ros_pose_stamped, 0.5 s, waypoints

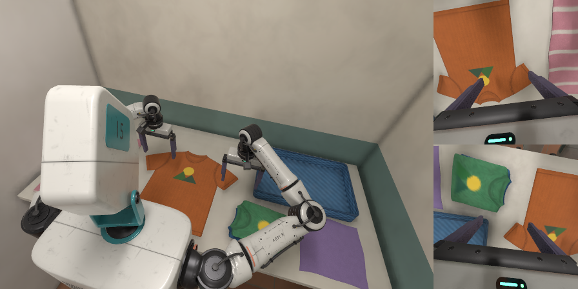R 440 -254 164, 0 0 -100, 0 100 0, 128. L 497 132 157, 0 0 -100, 0 100 0, 128. Base. Camera -122 -249 887, 71 14 -69, 25 -97 7
right_pose: {position: {x: 0.4399, y: -0.2539, z: 0.1639}, orientation: {x: 0.000, y: 1.000, z: 0.000, w: 0.000}}
right_gripper: {position: 0.1280}
left_pose: {position: {x: 0.4972, y: 0.1320, z: 0.1570}, orientation: {x: 0.000, y: -1.000, z: 0.000, w: 0.000}}
left_gripper: {position: 0.1280}
base: {forward: 0.0000, left: 0.0000, turn_left: 0.000}

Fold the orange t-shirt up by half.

right_pose: {position: {x: 0.4543, y: -0.2439, z: 0.1558}, orientation: {x: 0.068, y: 0.998, z: 0.000, w: -0.001}}
right_gripper: {position: 0.1156}
left_pose: {position: {x: 0.5070, y: 0.1325, z: 0.1491}, orientation: {x: 0.068, y: -0.998, z: 0.000, w: 0.000}}
left_gripper: {position: 0.1171}
base: {forward: 0.0000, left: 0.0001, turn_left: 0.000}
